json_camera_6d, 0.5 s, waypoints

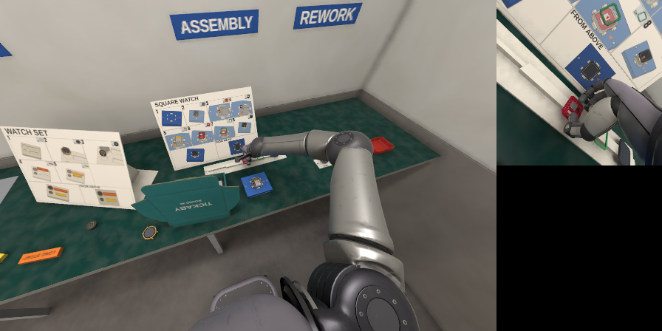R -10 -25 790, -7 64 76, -29 -74 60, 13, tips 14 22 91, 14 57 91, 6 36 63, -8 34 56. Base. Head -19 51. Camera 615, 0 -63 -78
{"arm": {"position": [-0.010, -0.025, 0.790], "rotation": [-0.954, 0.176, -0.241, -0.289, -0.745, 0.601], "gripper": 0.013, "thumb": [0.014, 0.022, 0.091], "index": [0.014, 0.057, 0.091], "middle": [0.006, 0.036, 0.063], "ring": [-0.008, 0.034, 0.056]}, "base": [0.000, 0.000, 0.000], "head": [-0.326, 0.889]}

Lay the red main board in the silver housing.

{"arm": {"position": [-0.011, -0.022, 0.793], "rotation": [-0.960, 0.162, -0.231, -0.271, -0.750, 0.603], "gripper": 0.013, "thumb": [0.014, 0.023, 0.091], "index": [0.015, 0.055, 0.091], "middle": [0.006, 0.036, 0.063], "ring": [-0.008, 0.034, 0.056]}, "base": [0.000, 0.000, 0.000], "head": [-0.326, 0.889]}
